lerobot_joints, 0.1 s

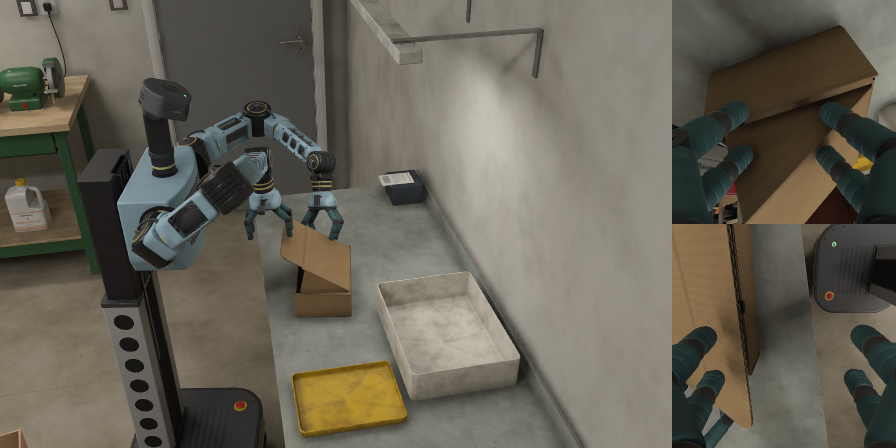R joints 134 18 -106 119 -56 72 90, 319 -2 212, 7 -1 -100, -100 1 -7, 92, tips 18 -54 131, 19 54 131, -19 55 131, -19 -55 131. L joints 101 55 -108 108 -65 57 23, 460 118 113, 0 -50 -86, 94 -30 18, 48, tips 19 32 131, 19 -32 131, -19 -32 131, -19 33 131. Torso joints 701. Base. Camera 522 -1576 1222, -1 85 -53, 100 0 -2
{"right_j1.pos": 134.4, "right_j2.pos": 18.3, "right_j3.pos": -106.4, "right_j4.pos": 119.1, "right_j5.pos": -56.4, "right_j6.pos": 71.9, "right_j7.pos": 90.2, "right_grip.pos": 83, "right_thumb_x.pos": 18.3, "right_thumb_y.pos": -54.4, "right_thumb_z.pos": 131.0, "right_index_x.pos": 18.6, "right_index_y.pos": 54.2, "right_index_z.pos": 130.9, "right_middle_x.pos": -18.6, "right_middle_y.pos": 54.8, "right_middle_z.pos": 130.9, "right_ring_x.pos": -18.6, "right_ring_y.pos": -54.6, "right_ring_z.pos": 130.9, "left_j1.pos": 101.4, "left_j2.pos": 54.7, "left_j3.pos": -107.7, "left_j4.pos": 107.7, "left_j5.pos": -64.9, "left_j6.pos": 57.3, "left_j7.pos": 23.2, "left_grip.pos": 43, "left_thumb_x.pos": 18.5, "left_thumb_y.pos": 32.1, "left_thumb_z.pos": 130.9, "left_index_x.pos": 18.6, "left_index_y.pos": -32.2, "left_index_z.pos": 131.4, "left_middle_x.pos": -18.6, "left_middle_y.pos": -31.8, "left_middle_z.pos": 130.8, "left_ring_x.pos": -18.6, "left_ring_y.pos": 32.9, "left_ring_z.pos": 130.8, "t1.pos": 700.9, "forward.pos": 0.0, "left.pos": 0.0, "turn_left.pos": 0.0}

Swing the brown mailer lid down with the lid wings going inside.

{"right_j1.pos": 134.4, "right_j2.pos": 17.6, "right_j3.pos": -107.1, "right_j4.pos": 122.0, "right_j5.pos": -57.5, "right_j6.pos": 69.0, "right_j7.pos": 92.9, "right_grip.pos": 83, "right_thumb_x.pos": 18.3, "right_thumb_y.pos": -54.6, "right_thumb_z.pos": 130.9, "right_index_x.pos": 18.6, "right_index_y.pos": 54.5, "right_index_z.pos": 130.8, "right_middle_x.pos": -18.6, "right_middle_y.pos": 54.5, "right_middle_z.pos": 131.0, "right_ring_x.pos": -18.6, "right_ring_y.pos": -54.5, "right_ring_z.pos": 131.0, "left_j1.pos": 101.4, "left_j2.pos": 54.6, "left_j3.pos": -107.8, "left_j4.pos": 107.6, "left_j5.pos": -64.9, "left_j6.pos": 57.4, "left_j7.pos": 23.4, "left_grip.pos": 43, "left_thumb_x.pos": 18.5, "left_thumb_y.pos": 32.5, "left_thumb_z.pos": 130.4, "left_index_x.pos": 18.6, "left_index_y.pos": -32.3, "left_index_z.pos": 131.3, "left_middle_x.pos": -18.6, "left_middle_y.pos": -30.0, "left_middle_z.pos": 130.7, "left_ring_x.pos": -18.6, "left_ring_y.pos": 29.7, "left_ring_z.pos": 130.5, "t1.pos": 700.7, "forward.pos": 0.0, "left.pos": 0.2, "turn_left.pos": 0.0}
